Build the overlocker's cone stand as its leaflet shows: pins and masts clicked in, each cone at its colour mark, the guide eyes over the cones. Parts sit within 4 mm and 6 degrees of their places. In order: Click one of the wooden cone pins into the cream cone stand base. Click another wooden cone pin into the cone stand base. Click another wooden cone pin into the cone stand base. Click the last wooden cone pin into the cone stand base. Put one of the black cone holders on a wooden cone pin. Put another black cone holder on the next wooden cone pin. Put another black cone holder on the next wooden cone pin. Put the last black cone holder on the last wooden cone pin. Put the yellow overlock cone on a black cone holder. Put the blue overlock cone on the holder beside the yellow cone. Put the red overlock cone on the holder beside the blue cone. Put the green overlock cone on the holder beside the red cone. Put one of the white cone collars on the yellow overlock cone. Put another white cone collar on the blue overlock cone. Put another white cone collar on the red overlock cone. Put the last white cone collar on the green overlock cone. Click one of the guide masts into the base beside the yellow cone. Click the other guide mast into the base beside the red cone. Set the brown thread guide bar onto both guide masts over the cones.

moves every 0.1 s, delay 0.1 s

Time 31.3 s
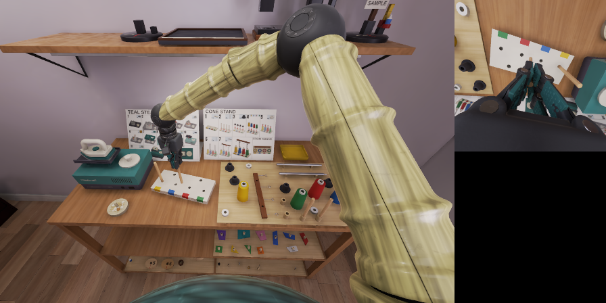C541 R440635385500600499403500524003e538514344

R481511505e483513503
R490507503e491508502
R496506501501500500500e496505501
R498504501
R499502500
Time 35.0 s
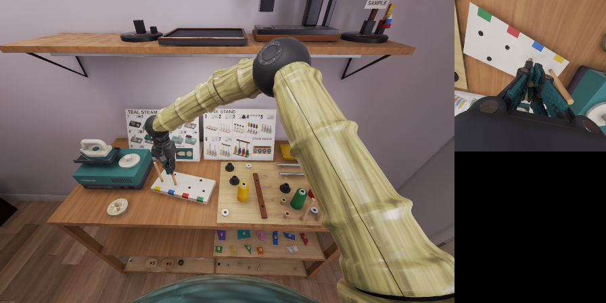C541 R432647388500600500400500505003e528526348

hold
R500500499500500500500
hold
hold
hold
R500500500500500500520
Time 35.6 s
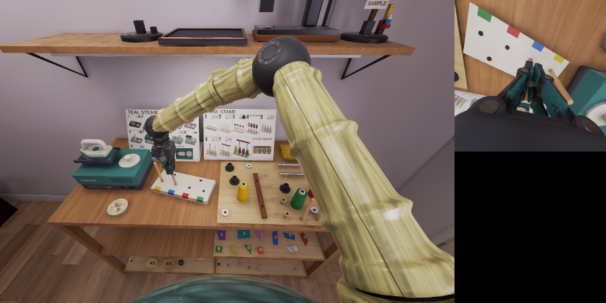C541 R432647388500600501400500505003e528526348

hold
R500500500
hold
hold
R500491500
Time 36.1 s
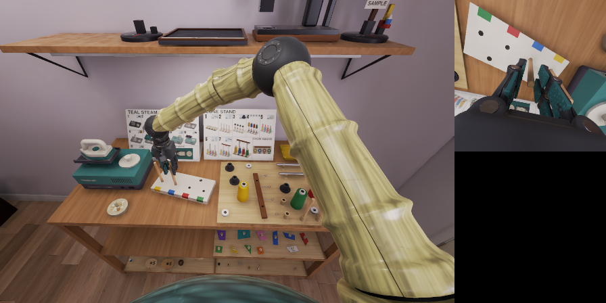C541 R432647388500600501400500505026e528526348

R500478500
R506466498e513481494
R514459495e522476493
R529466491499500500500
R544479487
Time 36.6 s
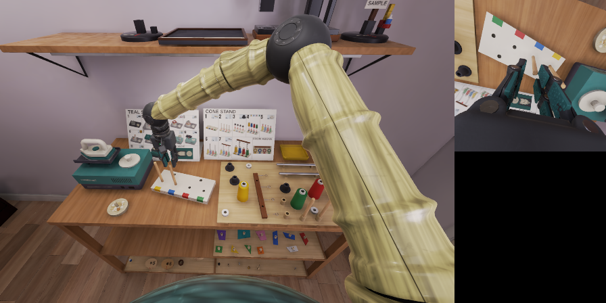C541 R436631387500600501400500505026e533517345

R552491485e545477492
R553496485e547482493
R554499485e545485492
R554501485e544487490
R553502484e543489489
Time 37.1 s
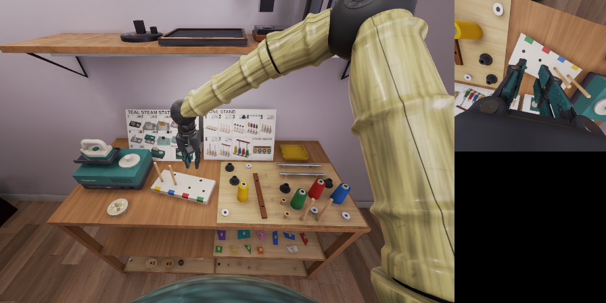C541 R464627379499600501400499505026e557505340

R553502484499500500503e543489488
R554503484e543490487
R553503485e542492485
R553503485e542494484
R553502485499500499500e543495482
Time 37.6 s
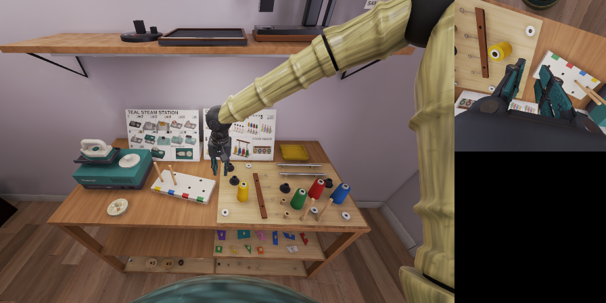C541 R494628371499600501400499504029e581499333

R553502484e543496481
R552502484e543497479
R552502484e543498477
R552503485e543500475
R552502485e543501473
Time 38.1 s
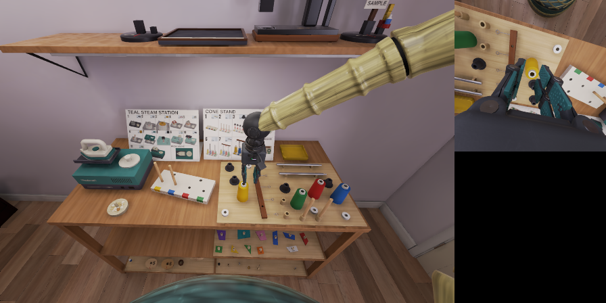C541 R523629363499600501400499504029e606496322

R552502485e543502471
R552502485e543504469
R552503485e542506467
R552503485e542508465
R552502485499500500500e541510462
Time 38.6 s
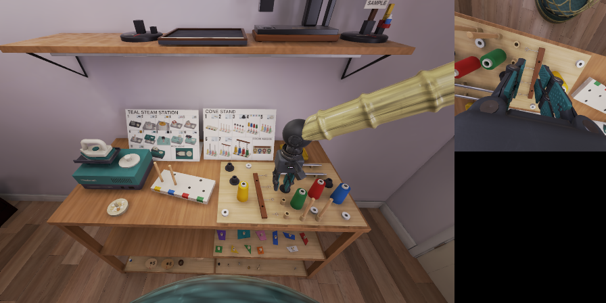C541 R553631356499600501400499504029e631499305

R551502485e539511460
R550503485e537513460
R541502488e529512467
R529501492e519509476
R516501496e510505487
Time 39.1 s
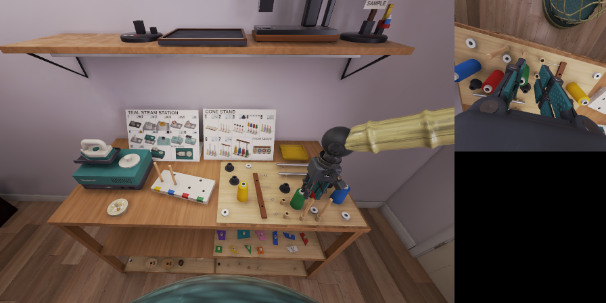C541 R578632349499600500400499505029e653506283

R506500499
hold
hold
R500508500
R502517499
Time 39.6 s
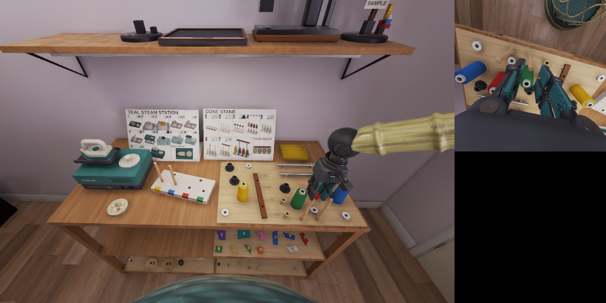C541 R582632348500600500400500505029e656508279

R502523499
R501525499500500499500e497509516
R499523500500500499500
R499517500
R500509499
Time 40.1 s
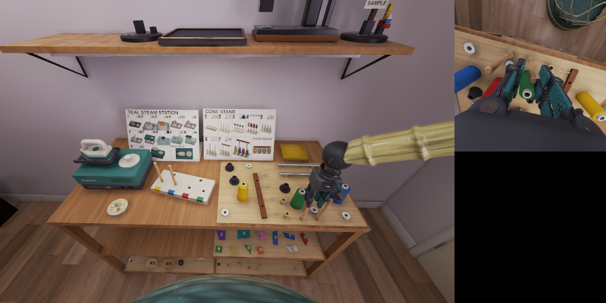C541 R582645348501600499400501505029e654511287

R500502499
hold
R499499500500500500471
hold
hold
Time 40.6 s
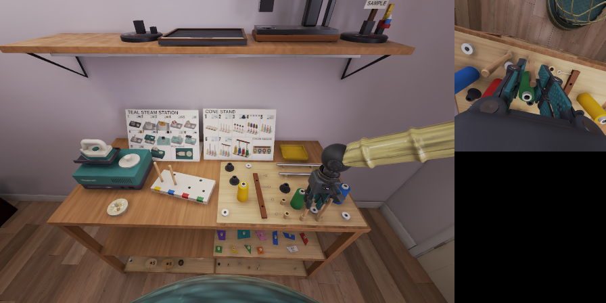C541 R582646347500600500400501505019e654512288

R500500500
hold
hold
R500489500
R499477500e502492487
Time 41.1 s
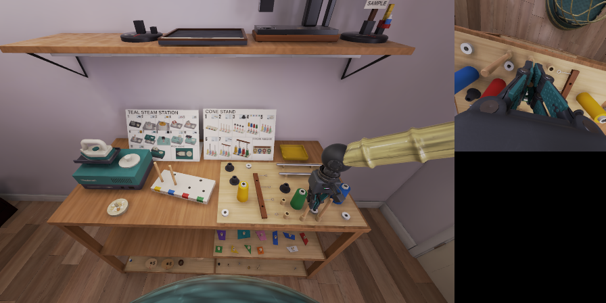C541 R582646347500600500400500505003e654512288

R497463500e503488480
R494456501e500484479
R483455505e492481489
R472460508e483478502
R462470511e474477516
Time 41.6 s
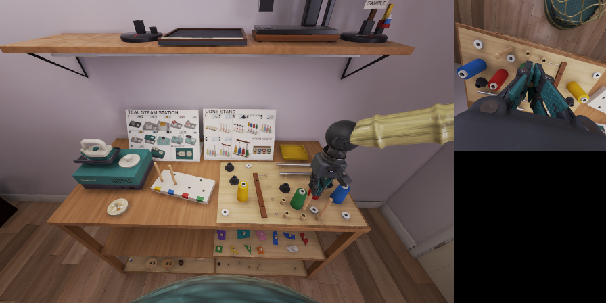C541 R577624349501600500400501505003e654504279

R455479513e469480526
R452487514e466483532
R451493515e463486534
R450497515e462489534
R450499514e461492533
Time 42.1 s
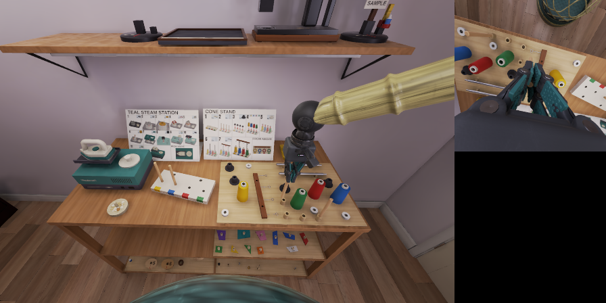C541 R552616356501600499400501505003e635493294

R450501514e460493533
R450501515501500501500e459495531
R450501515e459497529
R449502514e459500528
R449501515e459501526
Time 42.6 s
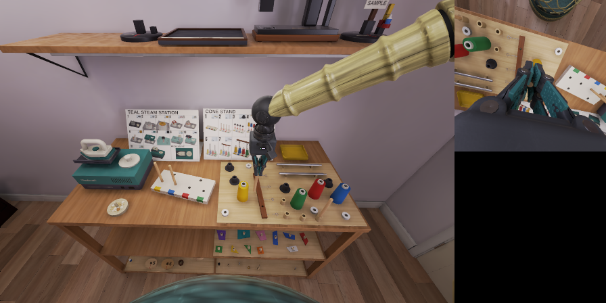C541 R524616363501600500400501504003e612489311

R450501515e459502525
R450501515e459503523
R450502515e458505521
R450502515501500501500e459507520
R450501515e459508519
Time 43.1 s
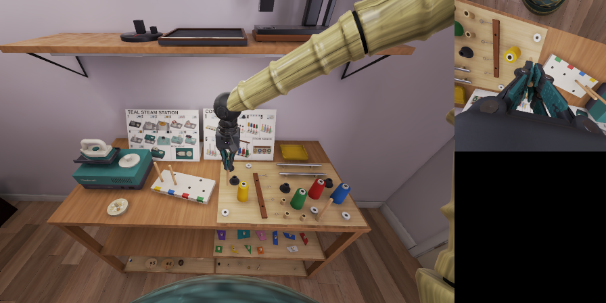C541 R496617371500600499400500504003e588491325

R450502515e459509517
R450504515e458511516
R450507515e458514516
R451511515e458517516
R454518514e458520516
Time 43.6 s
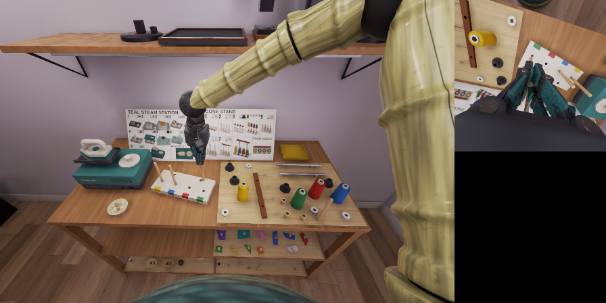C541 R468619378500600499400500504003e564496334

R458525513e460523516
R469531510e468524514
R480533507502500500500e476522512
R490527504e485515508
R497518502
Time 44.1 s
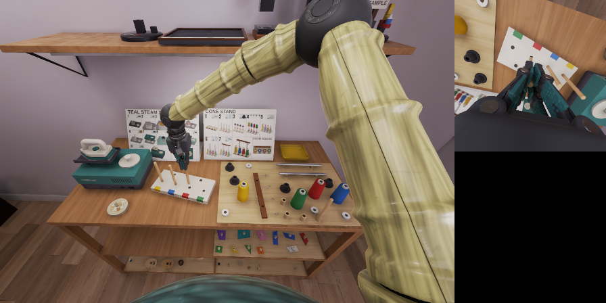C541 R450634382500600500400500504003e545509342

R499511501
R500507500
R500504500
R500502500
hold
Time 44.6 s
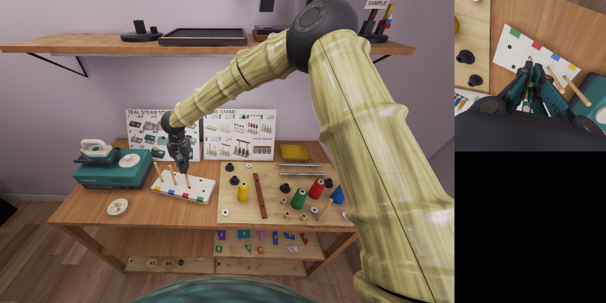C541 R450639383500600501400500504003e542512344

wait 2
R501502501
R501504502
R500505501
R500505500
R500505500500505500500
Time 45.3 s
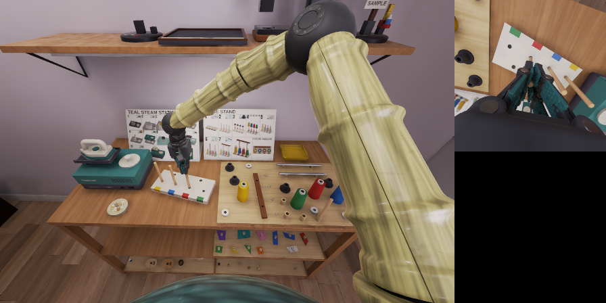C541 R450641383500600500400500504003e541513344

R500505500500510500500
R500505500500512500500e495500499
R500505500500513500500e494500499
R500505500500509500500e495500499
R500507500e496502501
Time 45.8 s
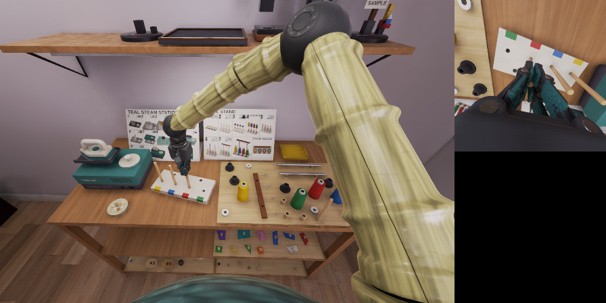C541 R450644383500600500402500522003e539513344

R500508500e497504502
R500507500
R500507500
R500509500
R500510500
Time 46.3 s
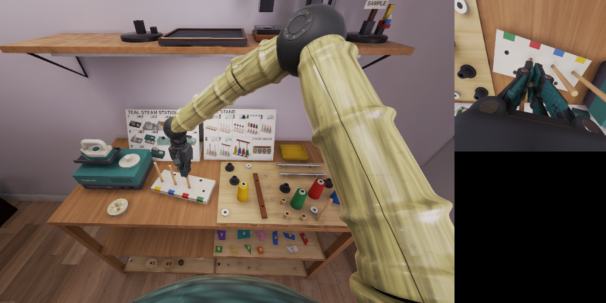C541 R450646384500600500403500525003e538514344

R500511500
R500511500
R500513500
R499501501500500500500
R500501501
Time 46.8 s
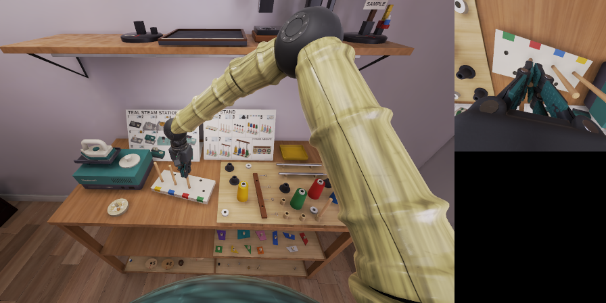C540 R450647384500600500403500525003e537515345

hold
hold
hold
hold
R500501500
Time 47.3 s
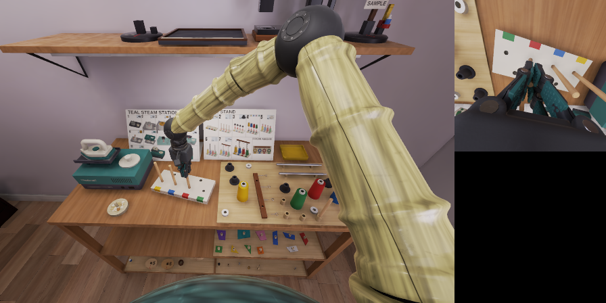C541 R450647384500600499403500525003e537514344

R500499499
R500498499
R500497500
hold
hold
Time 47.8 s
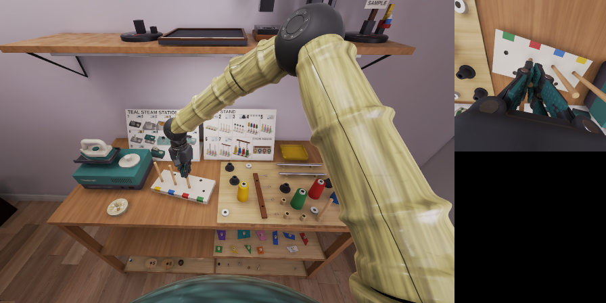C541 R450647383500600500403500525003e537514344

hold
R500499499
hold
hold
hold
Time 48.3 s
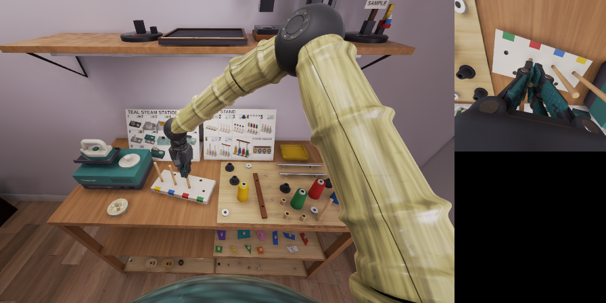C541 R450647383500600500403500525003e537514344

R500500500
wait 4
R500500499500500500520
hold
hold
hold
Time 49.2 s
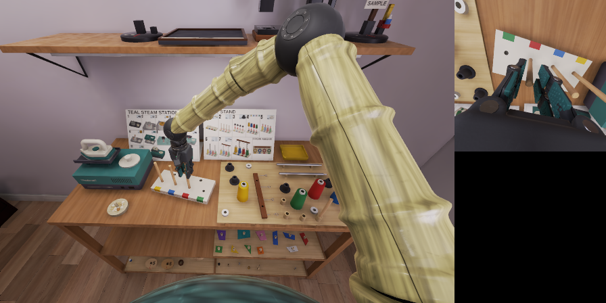C541 R450647383500600500403500525026e537514344

R500493501
R500481500
R504469499
R512460496e521477489
R525464493e531475488
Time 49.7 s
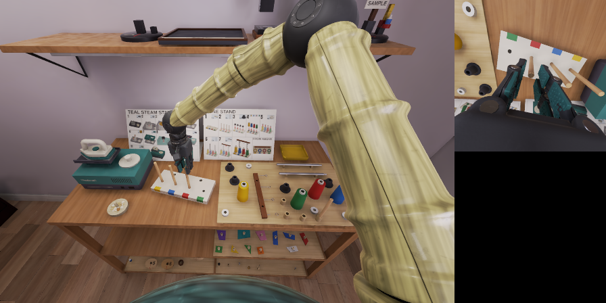C541 R452637383500600500403500525026e539509342

R541477489e538477488
R549488487e542480488
R552494486e543484488
R553499486e542486487
R553501486e541489487
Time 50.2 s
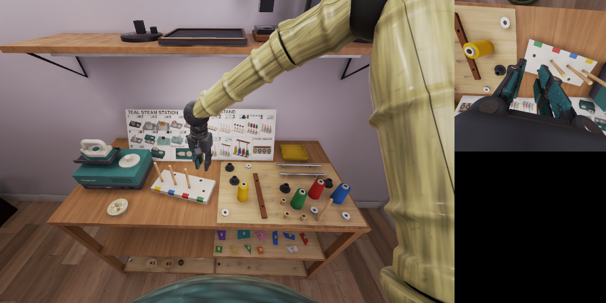C541 R475627377500600500403499525026e560497335

R553502486e541490486
R552502486e541491485
R552502486499500500503e540493484
R552502486e541494483
R552502486e541495482
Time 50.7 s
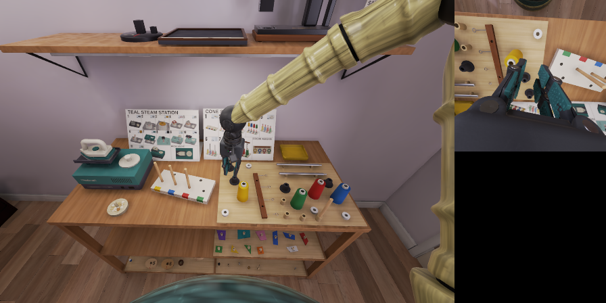C541 R505628370499600500403499524029e583491326

R552502486e540496480
R552502486e540498478
R551501487e540499477
R551502486e540500476
R552502486e540501474
